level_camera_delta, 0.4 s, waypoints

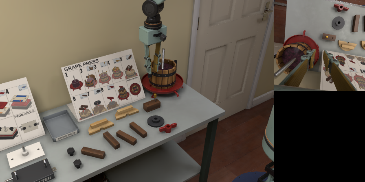R 69 713 1314, 0 100 1, -83 1 -55, 33. Base. Camera 1680, -1 55 84, 100 2 0

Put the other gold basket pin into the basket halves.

R515575421498544500500 B500500500
